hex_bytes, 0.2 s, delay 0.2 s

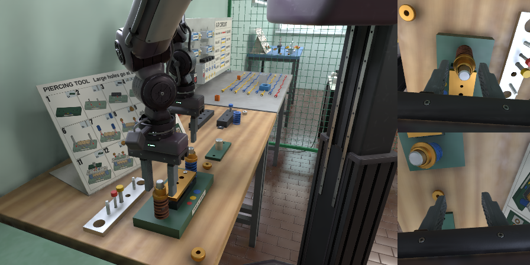R -43 319 729, 0 100 0, -94 0 35, 52. L -78 331 493, 0 100 0, -94 0 35, 44. Base. Camera 427, 0 39 92, 100 0 0

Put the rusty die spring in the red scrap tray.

8008008008008008008727FB7FD8017EC80A808FFF800800800
